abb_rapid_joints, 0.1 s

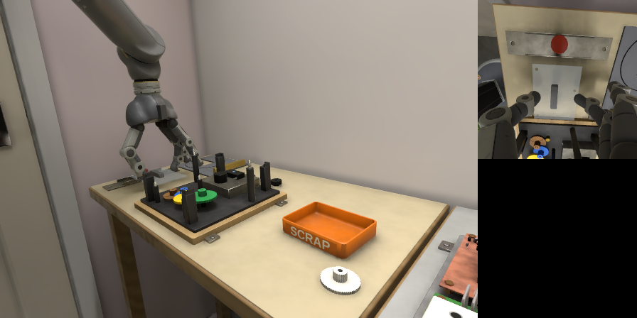R joints -32 27 -16 103 -7 61 7, 566 169 849, -1 0 -100, 98 -21 -1, 63, tips 0 -44 176, 30 100 174, 0 42 178, -30 99 175. Torso joints 625. Camera 138 -383 1028, 79 56 -25, 57 -82 -7
MoveAbsJ [-31.7,26.6,-16.4,103.0,-7.2,60.9,7.0], vmax, fine, tool0;
g_MoveTo 63.3;
Set_thumb [0.0,-44.2,176.1];
Set_index [30.3,100.3,174.3];
Set_middle [0.0,42.4,178.3];
Set_ring [-30.3,99.1,174.9];
Set_torso [624.8];

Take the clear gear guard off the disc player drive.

MoveAbsJ [-31.1,28.0,-15.9,104.3,-5.3,57.2,7.4], vmax, fine, tool0;
g_MoveTo 48.5;
Set_thumb [0.0,-36.2,175.1];
Set_index [30.3,99.9,174.5];
Set_middle [0.0,29.6,176.3];
Set_ring [-30.3,98.8,175.1];
